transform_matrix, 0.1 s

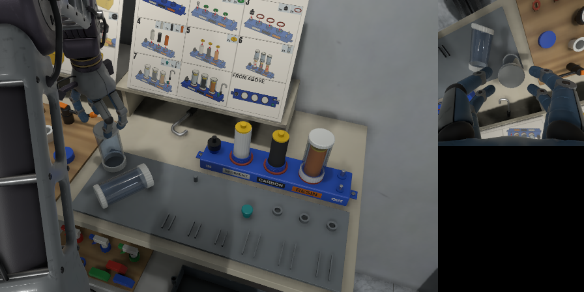R 820 283 160, 0 1 -100, 34 94 0, 61, tips 19 -39 147, 18 39 146, -18 39 147, -18 -38 146. Camera 287 -162 748, 66 21 -72, 32 -95 2
matrix: -0.940 0.341 -0.004 0.820 0.341 0.940 0.005 0.283 0.006 0.003 -1.000 0.160; gripper: 0.061; thumb: 0.019 -0.039 0.147; index: 0.018 0.039 0.146; middle: -0.018 0.039 0.147; ring: -0.018 -0.038 0.146

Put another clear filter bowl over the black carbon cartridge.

matrix: -0.940 0.341 -0.001 0.821 0.341 0.940 0.003 0.283 0.002 0.002 -1.000 0.150; gripper: 0.062; index: 0.018 0.040 0.146; middle: -0.018 0.038 0.147; ring: -0.018 -0.039 0.146
